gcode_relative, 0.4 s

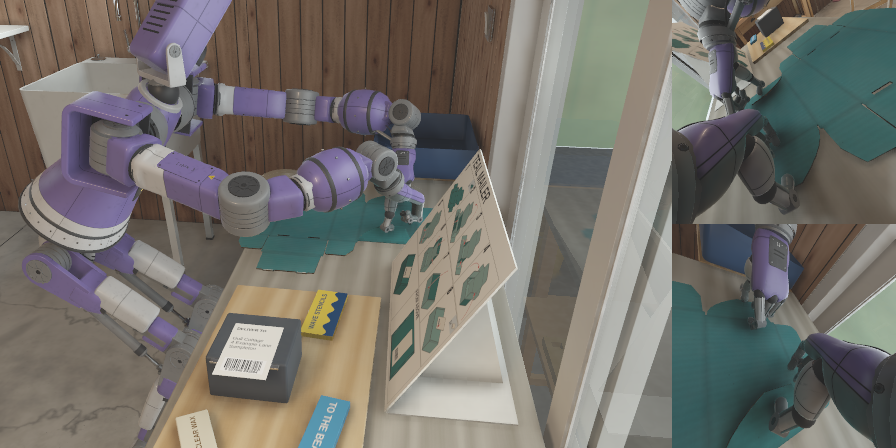R 674 -50 8, -2 -2 -100, 72 69 -3, 29, tips 16 17 106, 16 78 107, 6 44 74, -10 40 66. L 657 109 0, 0 10 -99, -1 99 10, 29, tips 16 -16 107, 16 -77 106, 6 -43 74, -10 -40 66. Base. Camera 650 -1244 646, -9 88 -47, 99 11 1

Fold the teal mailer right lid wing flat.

T1 G91 G1 X0.9 Y0.9 Z-2.2 A-0.2 B0.1 C-2.1 S29.3
T1 M100 (thumb) 0.6 -1.0 0.1
T2 G91 G1 X0.2 Y-0.3 Z1.0 A0.0 B0.0 C0.0 S36.9
T2 M100 (index) 0.9 0.9 0.4
